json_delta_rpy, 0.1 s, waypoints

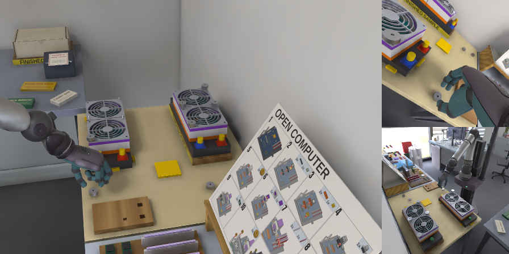R 413 -25 46, 0 0 -100, 99 -16 0, 30, tips 15 25 124, 24 70 125, 6 70 125, -10 40 65, -22 39 59. Base. Camera 245 -1001 848, 36 76 -54, 91 -41 2

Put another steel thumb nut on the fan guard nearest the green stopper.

{"arm": {"position": {"x": 0.0, "y": 0.4, "z": -26.0}, "rotation": {"roll": 0.1, "pitch": 0.0, "yaw": -0.1}, "grip": 0.35, "thumb": {"thumb_x": 0.0, "thumb_y": -1.9, "thumb_z": 0.3}, "index": {"index_x": 0.0, "index_y": 1.0, "index_z": 0.0}, "middle": {"middle_x": 0.0, "middle_y": 1.0, "middle_z": 0.4}, "ring": {"ring_x": 0.0, "ring_y": -0.3, "ring_z": 1.3}, "little": {"little_x": 0.9, "little_y": -0.4, "little_z": 0.8}}, "base": {"forward": -0.6, "left": -0.1, "turn_left": 0.0}}
